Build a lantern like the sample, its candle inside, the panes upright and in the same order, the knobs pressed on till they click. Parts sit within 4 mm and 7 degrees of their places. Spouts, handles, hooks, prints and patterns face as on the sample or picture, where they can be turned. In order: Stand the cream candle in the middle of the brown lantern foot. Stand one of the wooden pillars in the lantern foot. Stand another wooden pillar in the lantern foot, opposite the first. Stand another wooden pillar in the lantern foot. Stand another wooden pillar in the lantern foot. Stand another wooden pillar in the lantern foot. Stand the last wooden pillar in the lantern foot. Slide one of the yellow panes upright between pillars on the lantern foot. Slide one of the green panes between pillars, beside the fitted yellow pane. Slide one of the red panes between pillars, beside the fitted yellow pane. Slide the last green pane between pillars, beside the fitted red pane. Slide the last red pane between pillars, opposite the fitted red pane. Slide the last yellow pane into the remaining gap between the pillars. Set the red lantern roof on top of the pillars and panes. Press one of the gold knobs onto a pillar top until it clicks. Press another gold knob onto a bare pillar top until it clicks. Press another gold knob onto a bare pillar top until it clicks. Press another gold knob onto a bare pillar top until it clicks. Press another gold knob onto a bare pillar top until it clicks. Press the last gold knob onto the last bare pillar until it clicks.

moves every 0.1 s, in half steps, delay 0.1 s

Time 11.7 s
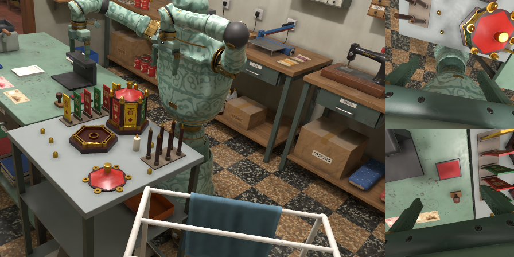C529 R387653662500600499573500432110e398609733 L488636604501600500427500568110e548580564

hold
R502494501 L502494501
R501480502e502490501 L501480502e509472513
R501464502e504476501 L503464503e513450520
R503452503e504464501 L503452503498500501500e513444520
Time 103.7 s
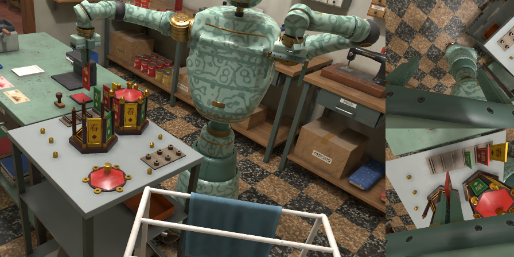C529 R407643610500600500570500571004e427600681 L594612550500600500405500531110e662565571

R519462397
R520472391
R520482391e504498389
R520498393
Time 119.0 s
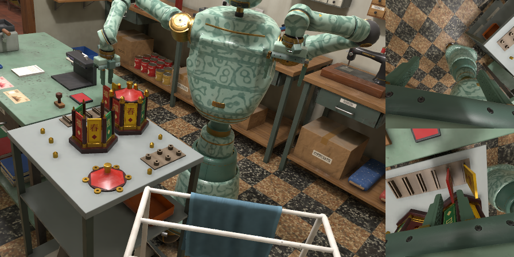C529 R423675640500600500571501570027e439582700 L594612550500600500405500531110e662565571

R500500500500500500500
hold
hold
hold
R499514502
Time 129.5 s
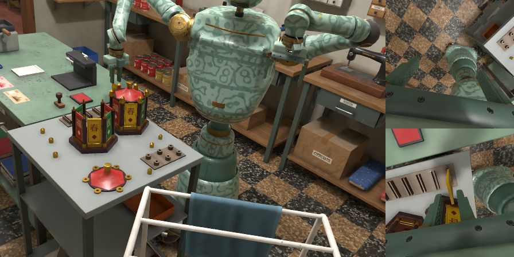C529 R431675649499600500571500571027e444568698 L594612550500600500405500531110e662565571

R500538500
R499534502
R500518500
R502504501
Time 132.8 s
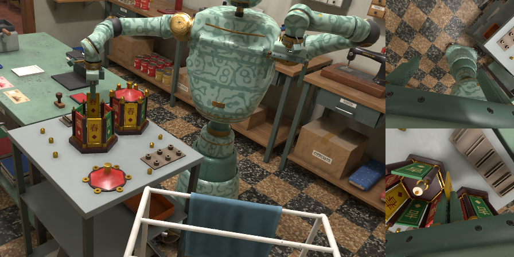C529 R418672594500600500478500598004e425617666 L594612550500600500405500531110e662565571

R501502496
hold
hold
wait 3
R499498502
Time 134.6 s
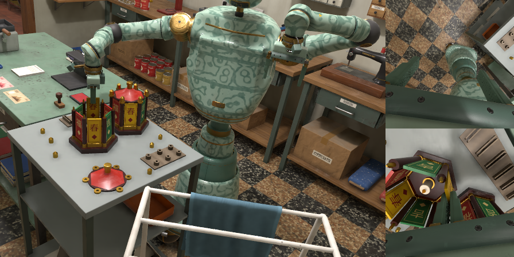C529 R419674589500600499475501597004e425621661 L594612550500600500405500531110e662565571

R502506499
R501508498
R500510500
R500510500
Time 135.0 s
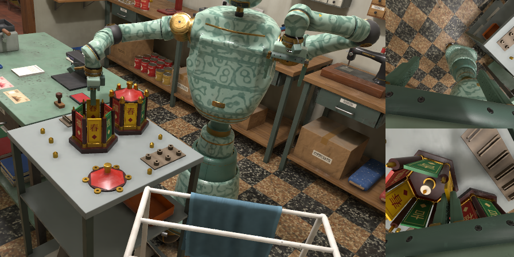C529 R419675588500600499475501597004e425622660 L594612550500600500405500531110e662565571

R500510500
R499510502
R501510502
R502510501
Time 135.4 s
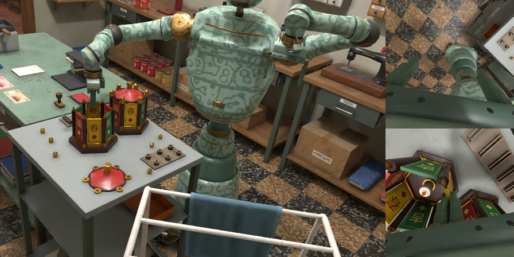C529 R419678588500600499475501597004e426623660 L594612550500600500405500531110e662565571

R500506500
R500502500
hold
hold
R500500500
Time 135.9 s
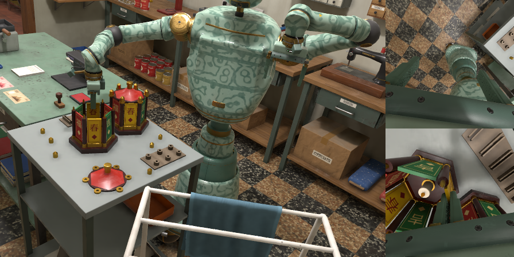C529 R419679588500600499475501597004e426624660 L594612550500600500405500531110e662565571

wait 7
R500500500500500500523
hold
hold
hold
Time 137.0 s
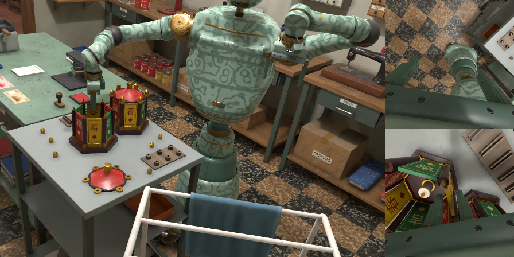C529 R419679588500600500475500597027e426624660 L594612550500600500405500531110e662565571

R499494502
R499482502
R500470500
R502468501
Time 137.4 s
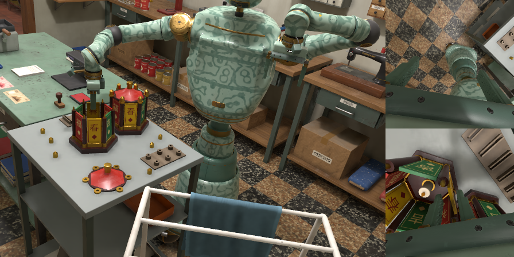C529 R419677588500600500475500597027e426623660 L594612550500600500405500531110e662565571

R503468503
R513464512
R527454522
R543446537
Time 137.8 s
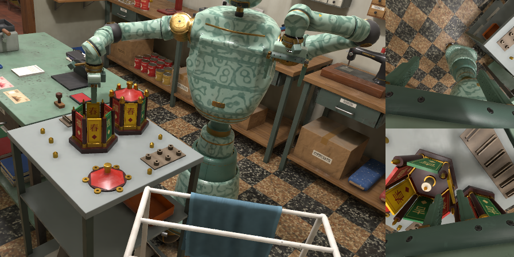C529 R421670589500600499475501597027e425620661 L594612550500600501405500531110e662565571

R557440547
R564436552
R564436552
R561440548
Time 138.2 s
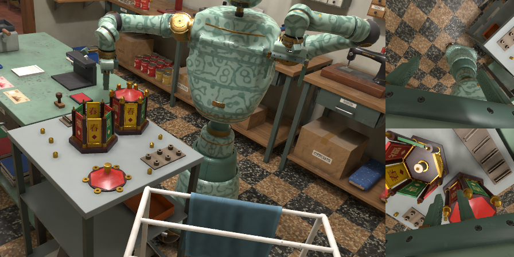C529 R432657598499600499475501597027e424609670 L594612550500600501405500531110e662565571

R554446544
R542460535
R527474522
R512486510
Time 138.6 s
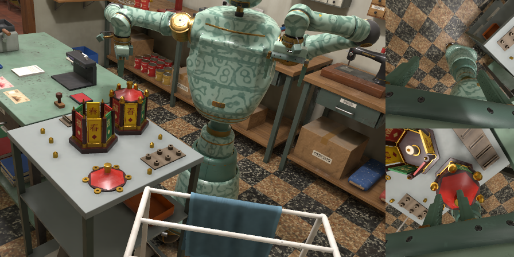C529 R444646607499600499475501597027e425601677 L594612550500600501405500531110e662565571

hold
R500500500501500498500
hold
hold
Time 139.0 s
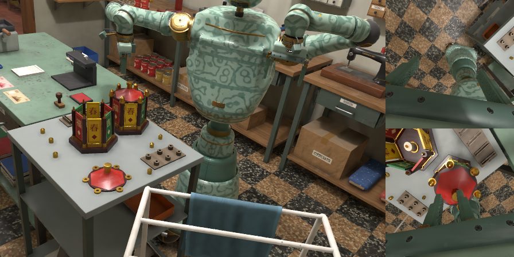C529 R445644608500600499475501597027e425601677 L594612550500600501405500531110e662565571

B500500501
B498498508
B496494520
B494490533
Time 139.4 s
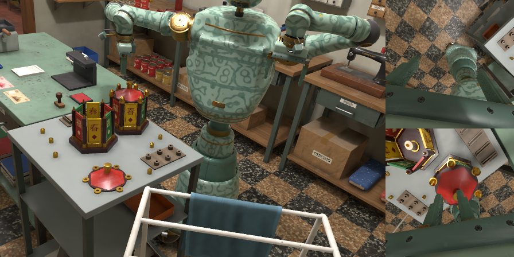C529 R446644607500600500473500596027e425601676 L595612551500600501404500529110e663565572

B492486544
B490483555
B488480563
B487478568
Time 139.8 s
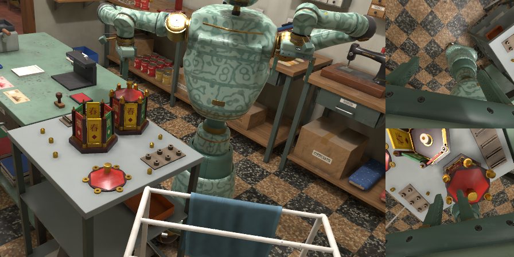C529 R449644595500600500459500591027e419601663 L605612563500600501401500514110e668565591

B487477572
B487477573
B487478571
B488479568
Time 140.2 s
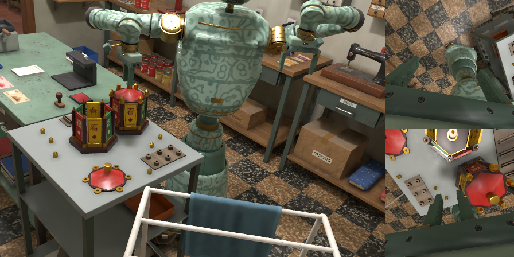C529 R456644580500600500440500580027e412601639 L615612583500600501400500492110e671565623

B489481562
B490483554
B492487543
B494490532
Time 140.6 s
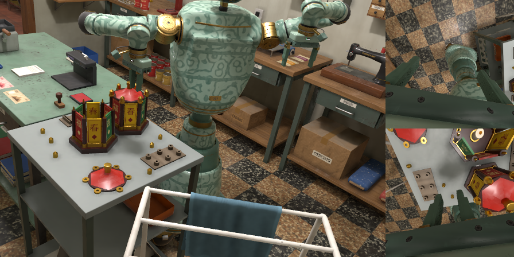C529 R464644569500600500426500568027e410601618 L621612600500600500403500474110e667565652

R502498501 B496494518
hold
hold
hold
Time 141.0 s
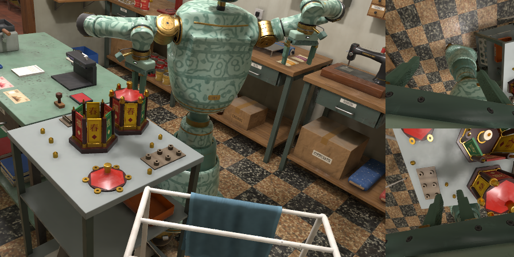C529 R467644566500600500423500564027e411601610 L621612605500600500405500470110e665565661

hold
hold
hold
R499500496
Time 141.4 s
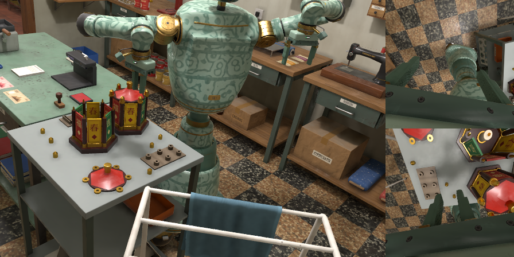C529 R467644566500600500423501564027e410601611 L621612605500600501405500470110e665565661

R497500482499506498500
R491498460499512496500
R483500437500516494500
R477502419500522494500e516526465
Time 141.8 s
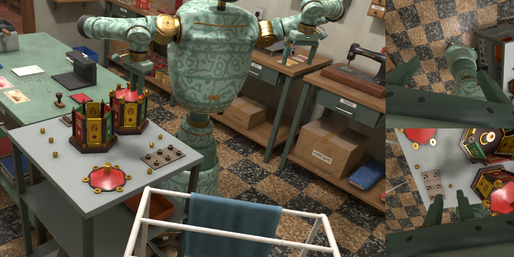C529 R465644560503600499427502569027e411602609 L621612605500600500405500470110e665565661

R474502407499524496500e521518456
R471502404500524500500e529514448
R468500406499524502500e531510449
R468498414501524504500e532502453
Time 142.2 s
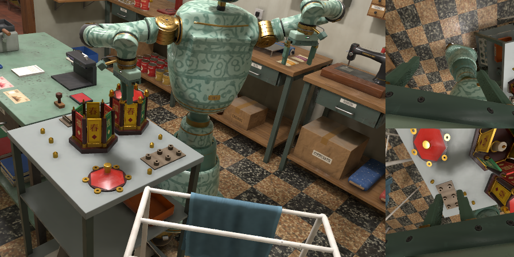C529 R459645540506600500441503581027e416607600 L621612605500600501405500470110e665565661

R470494429500520508500e530496459
R474490445500516508500e526490468
R480490461498512506500e519490476
R489494480498506506500e509494490
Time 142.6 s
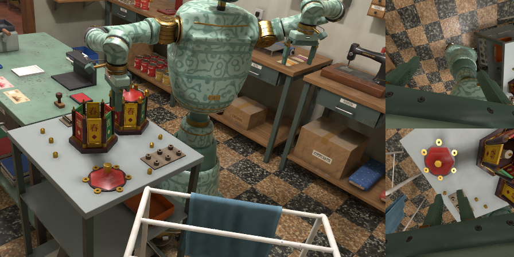C529 R453643525502600501453500588027e423606590 L621612605500600501405500470110e665565661

R495498495
hold
hold
R496506491498502499523
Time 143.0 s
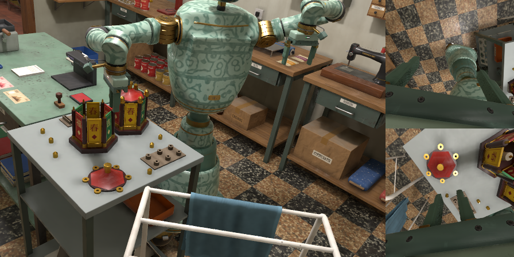C529 R452643524500600500454500589027e424606588 L621612605500600501405500470110e665565661

R495518482
R495530480
R493536479
R495536482
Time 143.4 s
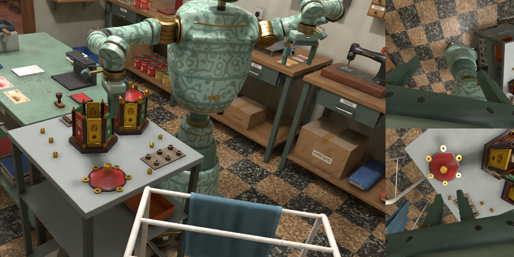C529 R451648520500600500455500589032e426607587 L621612605500600501405500470110e665565661

R496538486
R496556484
R497578482
R496594486
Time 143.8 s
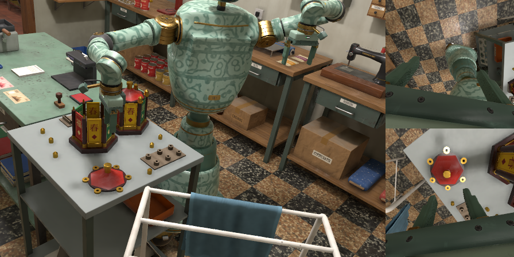C529 R450660516500600500455500589050e428611585 L621612605500600501405500470110e665565661

R496600491
R498600493499500498500
R501592496
R500570500
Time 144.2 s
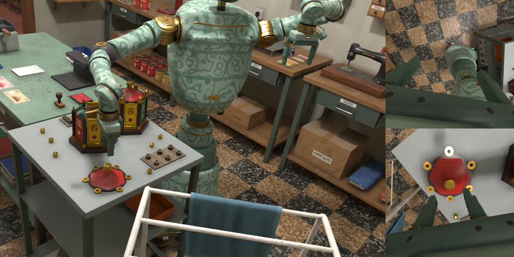C529 R449682514501600500455500589050e431620584 L621612605500600501405500470110e665565661

R500548500
R499524502
hold
hold
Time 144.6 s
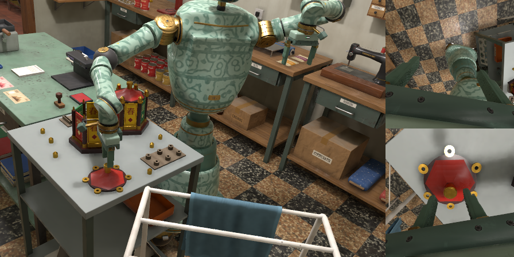C529 R449691514501600500455501589050e432624583 L621612605500600501405500470110e665565661

R500498500
R500502500
R500516500
R500530500499500502500
R502534501
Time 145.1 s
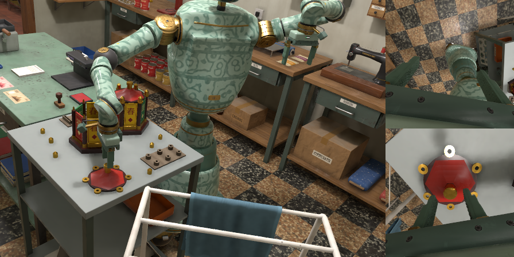C529 R449692513501600500455501589050e433625583 L621612605500600501405500470110e665565661

R499534502
R499520502
hold
hold
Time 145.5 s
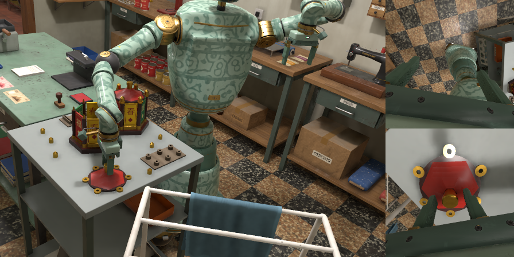C529 R449699513500600499455501589050e435628583 L621612605500600501405500470110e665565661

R500498500500500500467
hold
hold
hold
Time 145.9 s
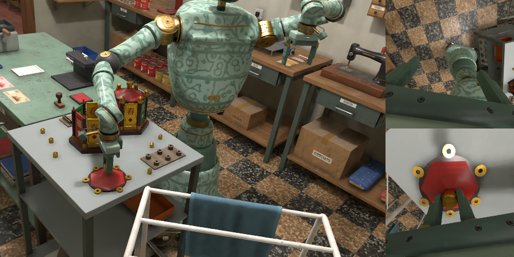C529 R449699513500600500455500589027e435628583 L621612605500600501405500470110e665565661

R499496502
R499480502
R500460500
R500434500
R499412502
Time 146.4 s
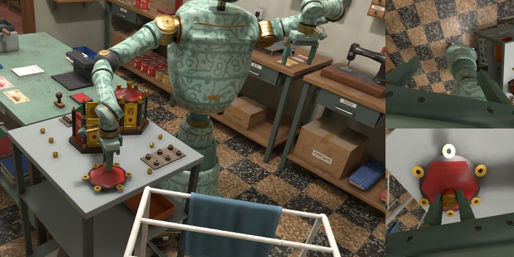C529 R449695513500600499455501589027e433626583 L621612604500600501405500470110e665565661

R499400504
R495398509
R490402522
R483408537
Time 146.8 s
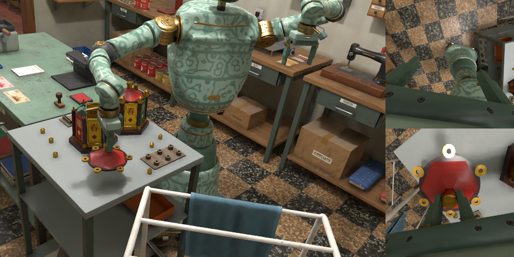C529 R449674514500600499455501589027e429618585 L621612605500600501405500470110e665565661

R475420557
R467436574
R461456585
R460474590
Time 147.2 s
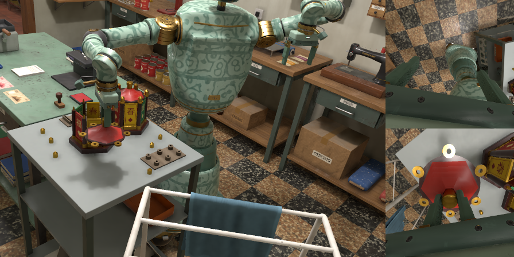C529 R444657526500600499455501589027e419610595 L621612604500600501405500470110e665565661

R459486594
R458492596
R458494598e468460599
R458496596
